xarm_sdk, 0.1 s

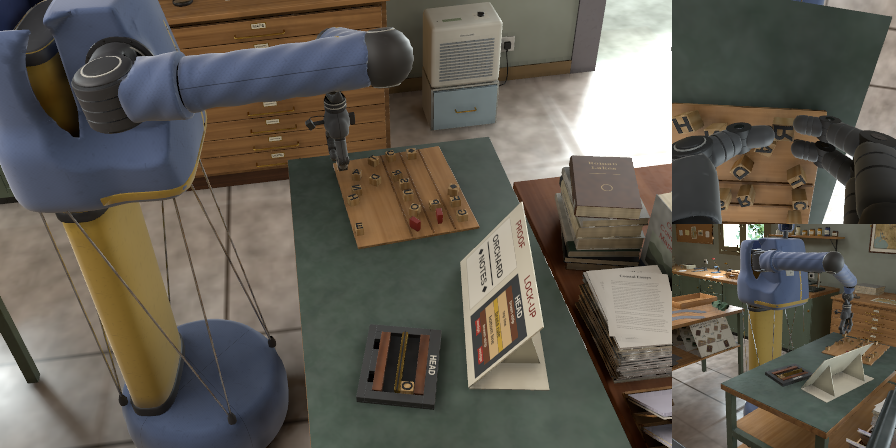R 518 142 54, 1 0 -100, -16 99 0, 19, tips 0 -22 158, 15 19 160, -15 19 160. Camera 592 -1601 1289, -5 77 -64, 100 0 -7
arm.set_servo_cartesian([518.2, 142.1, 53.6, -180.0, 0.3, -170.8])
arm.set_gripper_position(104)
arm.move_thumb(0.0, -22.0, 158.4)
arm.move_index(15.2, 19.0, 160.3)
arm.move_middle(-15.2, 19.2, 160.0)

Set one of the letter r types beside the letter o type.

arm.set_servo_cartesian([521.7, 122.3, 73.8, -180.0, 0.3, -168.8])
arm.set_gripper_position(20)
arm.move_thumb(0.0, -19.9, 157.7)
arm.move_index(15.2, 17.5, 159.6)
arm.move_middle(-15.2, 17.6, 159.4)
